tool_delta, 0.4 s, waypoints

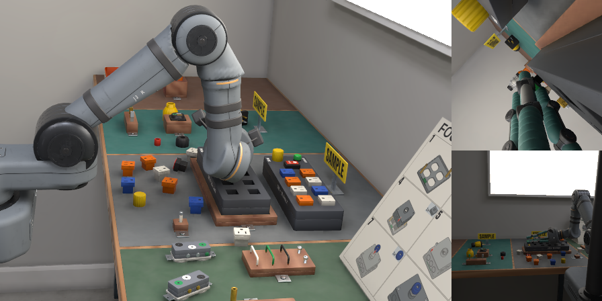R 51 529 1505, 5 22 97, -2 97 -22, 22. Base. Camera 1425, 3 34 94, 100 -7 0

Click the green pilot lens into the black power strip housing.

R501500499500500500515 B500500500
